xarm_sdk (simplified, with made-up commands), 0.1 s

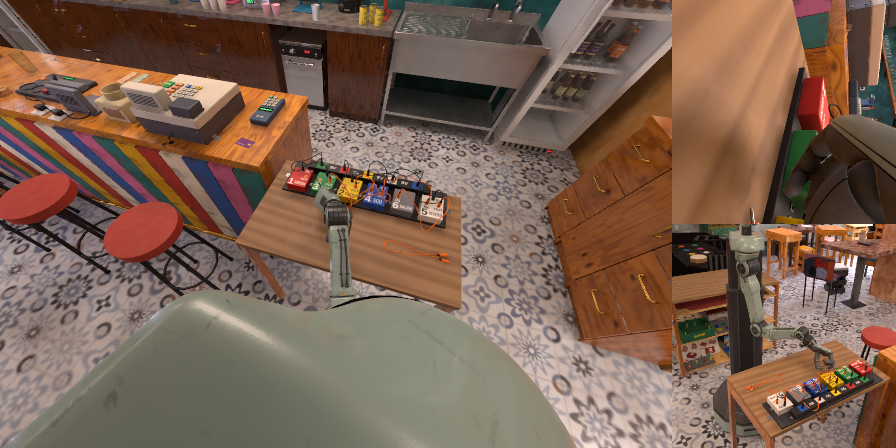R 550 404 33, 70 -1 -71, 1 100 0, 16, tips 22 32 128, 23 81 130, 8 53 89, -13 49 80. Base. Head 38 57. Camera 86 43 772, 44 34 -84, 61 -79 0
arm.set_servo_cartesian([549.9, 403.5, 33.3, 179.7, 44.5, 179.0])
arm.set_gripper_position(116)
arm.move_thumb(21.7, 31.8, 128.2)
arm.move_index(23.0, 80.7, 130.3)
arm.move_middle(7.7, 52.6, 89.2)
arm.move_ring(-13.4, 48.5, 79.6)
base.move(0.0, 0.0, 0.0)
head.move(37.5, 56.6)

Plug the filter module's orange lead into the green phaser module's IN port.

arm.set_servo_cartesian([555.0, 398.7, 21.1, 179.5, 44.7, 178.9])
arm.set_gripper_position(120)
arm.move_thumb(21.8, 31.8, 128.2)
arm.move_index(23.0, 80.8, 130.2)
arm.move_middle(7.5, 52.3, 89.4)
arm.move_ring(-13.4, 48.2, 79.2)
head.move(37.4, 56.6)
